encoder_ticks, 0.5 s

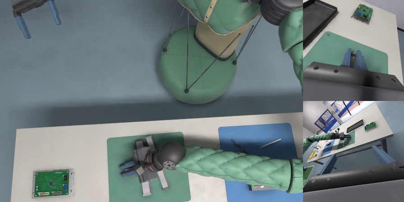R joints 34 55 -13 123 -78 63 -1, 683 -251 1055, 35 85 -39, 81 -49 -34, 110. L joints 82 62 -97 117 -137 34 48, 810 239 826, 70 -40 -59, -50 -87 0, 16. Torso joints 546. Camera 764 334 1824, -20 -20 -96, -71 70 0
2436,2671,1903,3446,1156,2769,2041,110,2982,2759,948,3375,485,2440,2597,16,546

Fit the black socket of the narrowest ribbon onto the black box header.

2431,2671,1904,3447,1156,2767,2038,110,3083,2780,944,3409,607,2486,2542,0,550
